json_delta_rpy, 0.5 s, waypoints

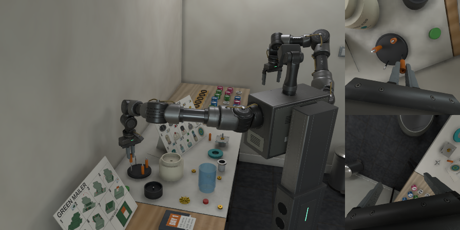R 517 -326 382, 0 0 -100, 0 100 0, 110. L 469 659 126, 0 0 -100, -17 99 0, 15. Base. Camera -1043 1169 1092, 81 -41 -42, -45 -89 0

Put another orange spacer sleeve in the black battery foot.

{"right": {"position": {"x": 0.1, "y": -0.3, "z": -0.1}}, "left": {"position": {"x": 0.3, "y": 0.2, "z": -14.2}, "rotation": {"roll": 0.0, "pitch": -0.1, "yaw": 0.0}, "grip": 0.00}, "base": {"forward": 0.1, "left": 0.0, "turn_left": 0.0}}
